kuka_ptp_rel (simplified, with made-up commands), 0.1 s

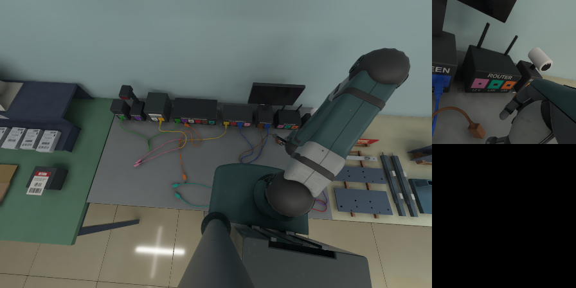R joints 27 57 140 -55 16, 392 -141 61, 11 13 -98, 77 -64 0, 19, tips 16 23 124, 15 71 125, 7 43 74. Torso joints 778. Base. Head 9 69. Camera -5 181 903, 36 5 -93, 15 -99 0

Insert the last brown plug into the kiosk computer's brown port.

PTP_REL {A1 -0.60, A2 0.16, A3 -0.62, A4 0.91, A5 -0.43}
GRIP(18.8)
